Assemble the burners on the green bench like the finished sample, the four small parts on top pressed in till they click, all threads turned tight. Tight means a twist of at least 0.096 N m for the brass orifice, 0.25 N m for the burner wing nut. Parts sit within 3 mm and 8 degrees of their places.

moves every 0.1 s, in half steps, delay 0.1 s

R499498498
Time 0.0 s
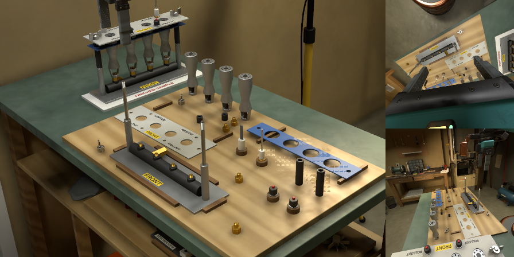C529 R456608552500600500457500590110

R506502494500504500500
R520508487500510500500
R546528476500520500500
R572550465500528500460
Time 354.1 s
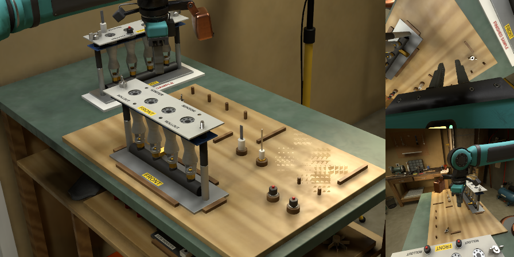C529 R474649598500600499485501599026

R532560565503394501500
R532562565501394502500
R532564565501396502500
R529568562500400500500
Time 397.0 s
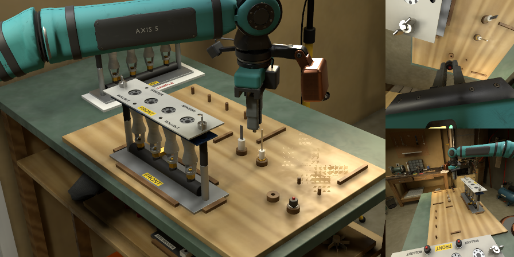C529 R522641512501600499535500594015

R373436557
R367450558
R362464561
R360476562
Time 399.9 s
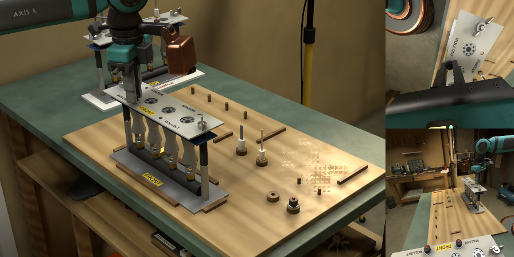C529 R464639538500600500535500594015

hold
R499506498
R499512498
R499516498
R499520498
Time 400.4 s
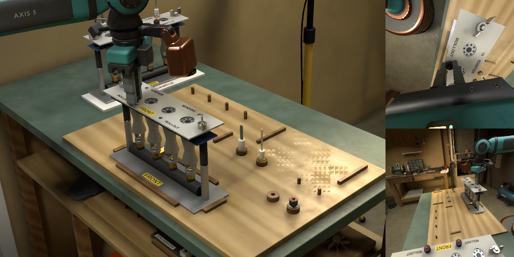C529 R464640538500600500535500594015

R499526498
R499530498
R499532498
R499526498
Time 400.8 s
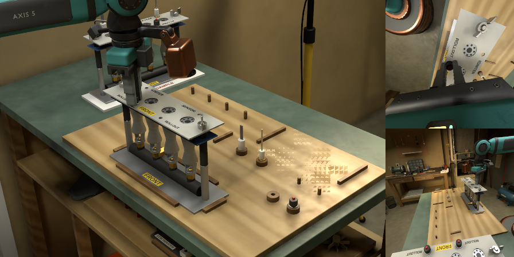C529 R464641538501600500535500594016

R499514498
R499500498
R499494498
R499490498
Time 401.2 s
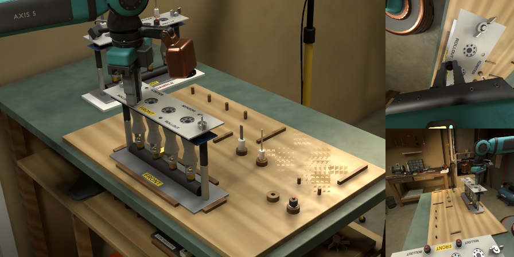C529 R464641538500600500535500594015

hold
hold
R497498499
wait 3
R497498499500500500515
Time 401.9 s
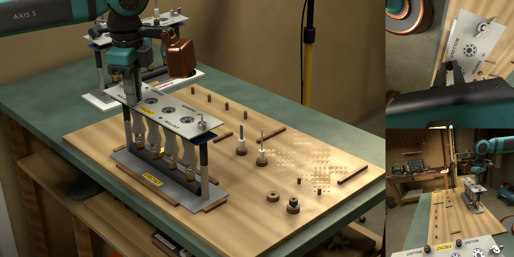C529 R464641538500600500535500594015

hold
hold
R499498498
R499496498
R501478497
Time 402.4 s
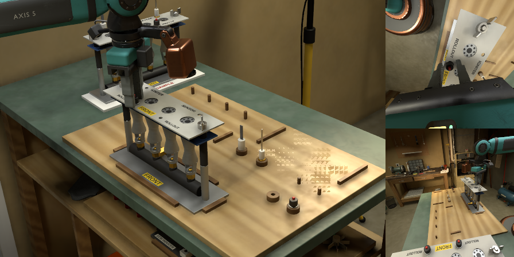C529 R464641538500600500535500594030

R504454495
R527442483500494500500
R557446467500488500500
R592464448500482500500
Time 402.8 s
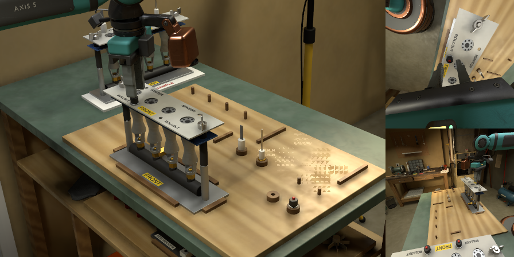C529 R466633536500600500534500594030

R617482435500478500500
R629498428500476500500
R634510425500474500500
R634520425500474500500
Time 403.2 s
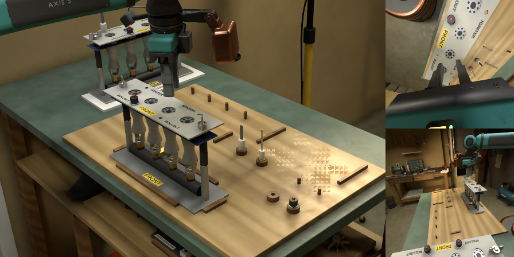C529 R484630527500600500523500597030

R633528426500474500500
R630540430499474498500
R627548432499474498500
R624560434499476498500
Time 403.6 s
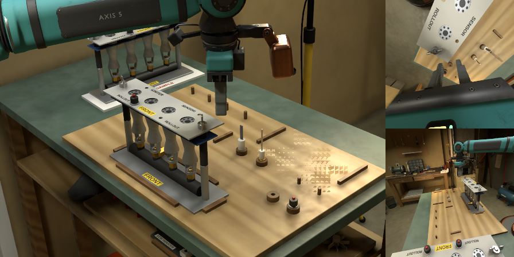C529 R511636513500600500505500600030

R617572435499478498500
R607588441499480498500
R595602449499480498500
R574612460500484500500
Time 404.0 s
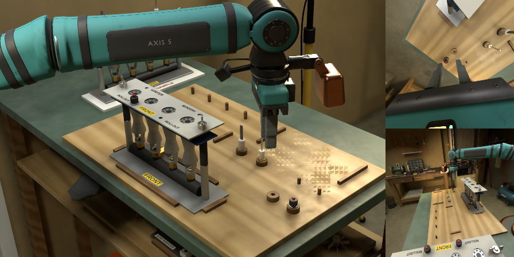C529 R530648503500600500492500600030

R553614472500488500500
R530596484
R514572492
R502540496
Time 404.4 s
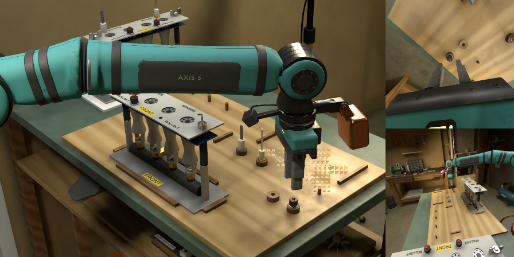C529 R542670496499600500484500599030

hold
R498502501
hold
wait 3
R497496502
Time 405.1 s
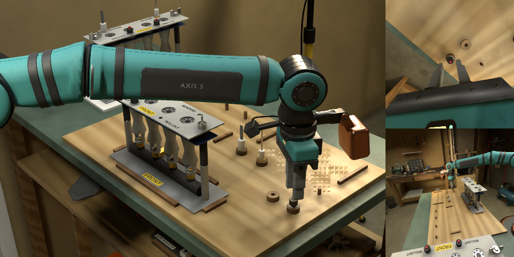C529 R542673496500600500484500599030

R495496503
hold
hold
hold
R498514501
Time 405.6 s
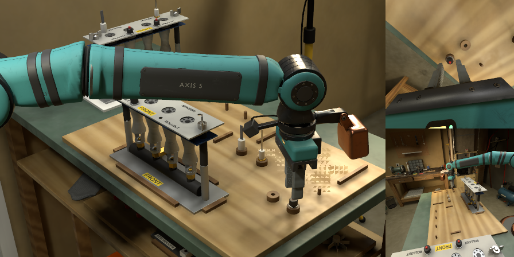C529 R542673496500600500484500599030

R498528501
R499538503
R498530501
R497518502
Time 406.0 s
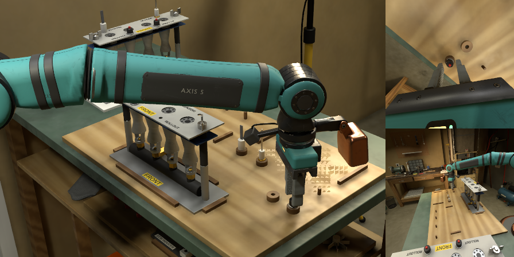C529 R542678496500600500484500599030

hold
hold
R498496501502500499470
hold
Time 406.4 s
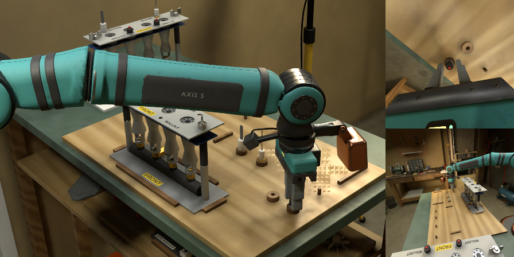C529 R542680497500600500484500599030

hold
hold
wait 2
R497472499
R496444500
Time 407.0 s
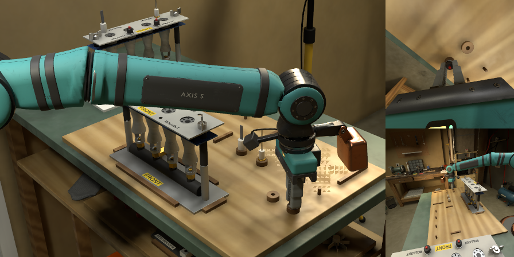C529 R542680497500600501484499599015

R488402503
R479374508
R462356514
R444356520
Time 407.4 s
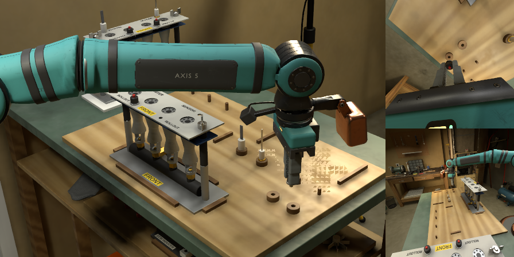C529 R540663497500600501484499599015

R422366529
R405378537
R388398543
R377416547
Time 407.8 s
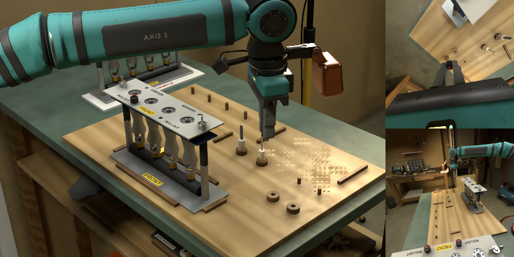C529 R527640502500600501484499599015

R366434549498500501500
R361450552
R355470554
R355488554
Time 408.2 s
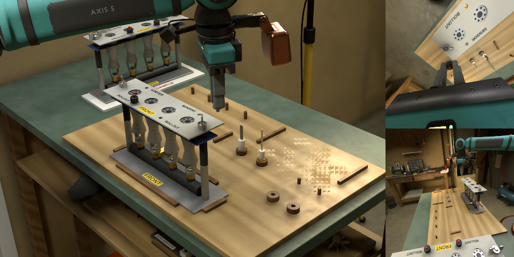C529 R503629511500600500484500599015

R369508550
R391524541
R428536528
R458536516
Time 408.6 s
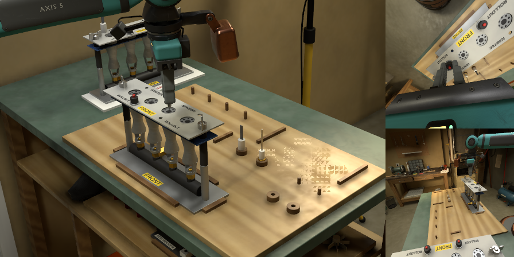C529 R481631519500600500484500599015

R483526506
R494512501
R497502499
hold
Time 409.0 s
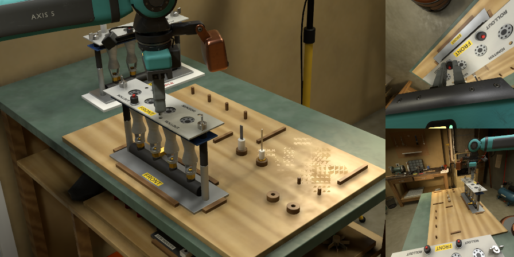C529 R478636520500600500484500599015

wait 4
R499498498
hold
hold
hold
R497498499
R497502499
R498504501
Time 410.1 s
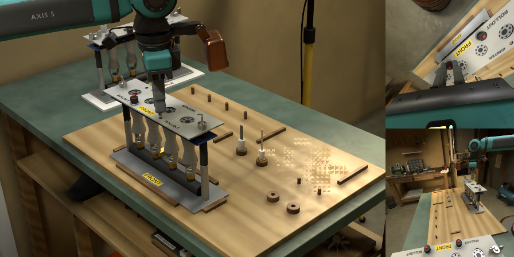C529 R478636520500600500484500599015

R498508501
R498510501
R497510499
R497510499
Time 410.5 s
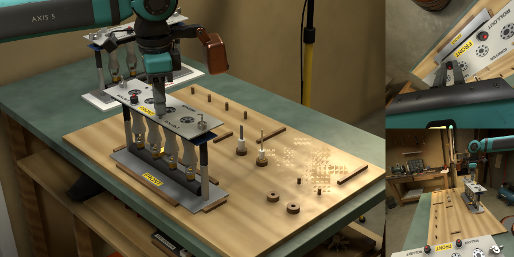C529 R478638520500600500484500599015

hold
hold
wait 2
R498504501
R498512501
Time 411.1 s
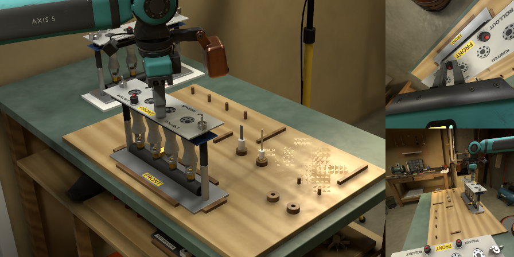C529 R478639520500600500484500599015

R497518499
R499522498
R499526498
R499530498
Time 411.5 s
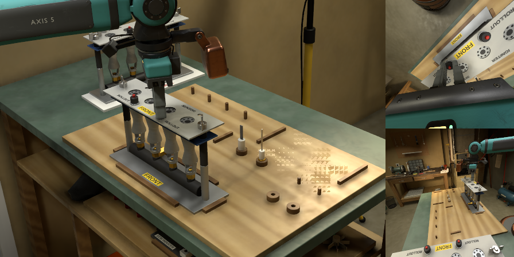C529 R478640520501600500484500599015

R497530499
hold
R497514499
R497500499
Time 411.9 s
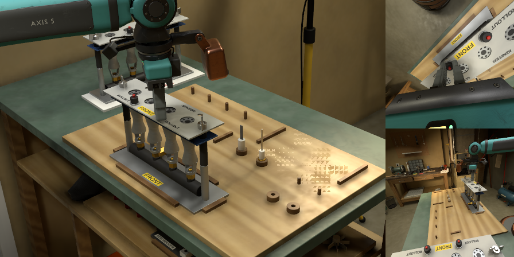C529 R478641520501600500484500599015

R497494499
R497490499
R497488499
hold
hold
R497498499
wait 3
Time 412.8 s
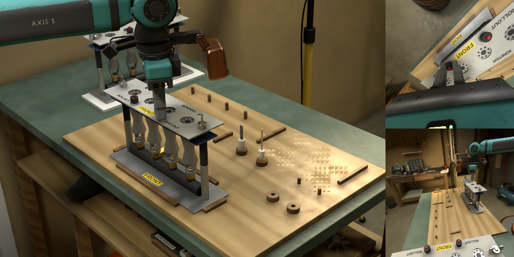C529 R478641520500600500484500599015

R497498499500500500515
hold
hold
hold
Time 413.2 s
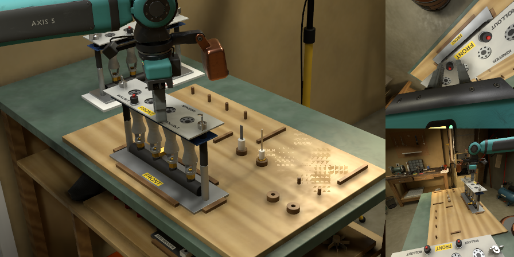C529 R478641520500600500484500599030

R497496499
R498478501
R501456502
R522454517500496500500
R545468536500492500500
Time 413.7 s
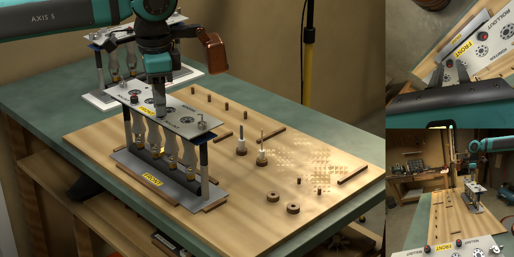C529 R478636521500600500484500599030

R579498560500486500500
R598520576500482500500
R611542585500480500500
R612554586500480500500
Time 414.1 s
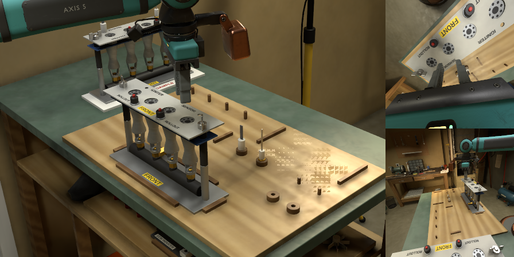C529 R492636531500600500475500597030

R608566584502480499500
R603574580502482499500
R591584571502484499500
R576592559502486499500
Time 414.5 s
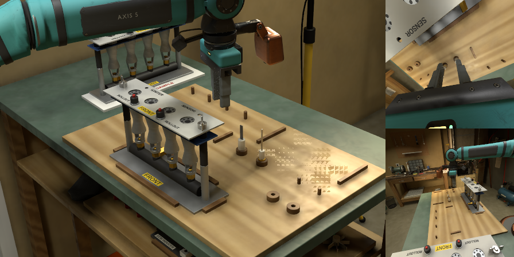C529 R512648546500600500464500593030

R552582539502490499500
R528566523
R511538510
hold
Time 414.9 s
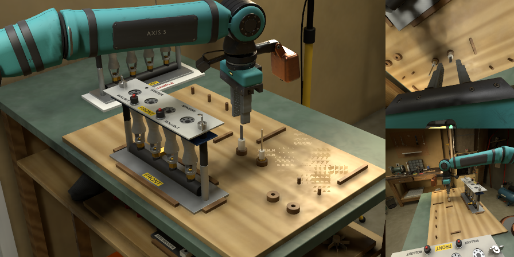C529 R521662553500600500459500591030

R498502501
hold
R497498499
hold
R497512499
R498530501
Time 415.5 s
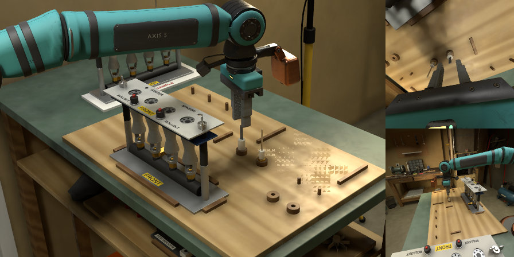C529 R521664553500600501459499591030

R498548501
R498558501
R497554499
R497548499
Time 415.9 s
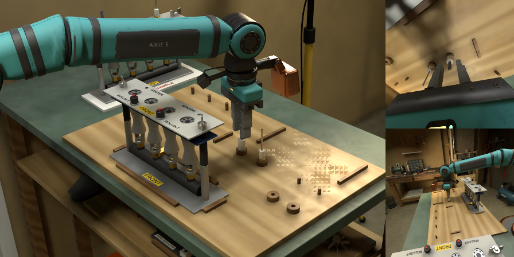C529 R521671554500600501459499591030

R497534499
R497526499
R497514499
R500506500
